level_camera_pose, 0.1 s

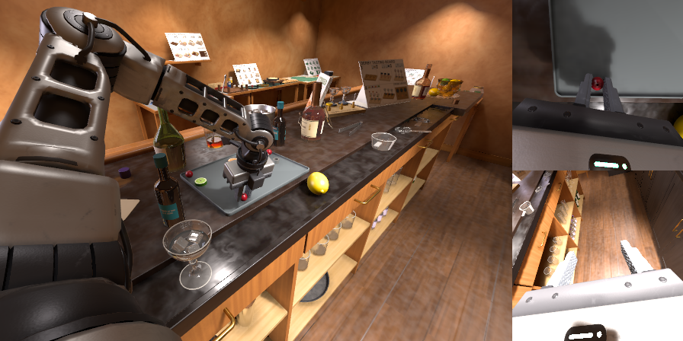R 519 136 65, 55 53 65, 76 0 -64, 76. L -35 358 493, -18 94 28, 84 0 54, 20. Base. Head 48 30. Camera 383, 0 50 87, 100 0 0
R630534266555553565576500436076 L491590373482594528584500554020 B500500500 E500500

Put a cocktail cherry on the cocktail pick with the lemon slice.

L491590373482594529585500553018 E499500
